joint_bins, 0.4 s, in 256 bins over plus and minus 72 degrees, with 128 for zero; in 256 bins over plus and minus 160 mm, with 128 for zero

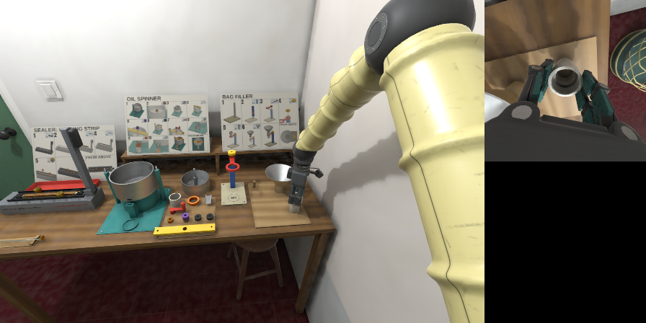R joints 133 1 2 94 -4 -38 116, 805 -220 83, 0 0 -100, -92 39 0, 51. Torso joints 601. Camera 140 1 666, 85 1 -52, 1 -100 0

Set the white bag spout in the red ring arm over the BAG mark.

129 128 128 128 128 127 128 95 128
